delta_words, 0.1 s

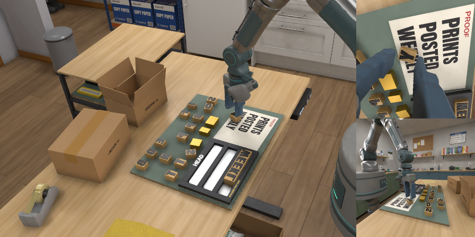R 131 922 1175, 0 100 0, 51 1 -86, 40. Base. Camera 982, -6 62 78, 99 10 0

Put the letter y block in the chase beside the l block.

R left 1 down 12 cw 1 B500500500
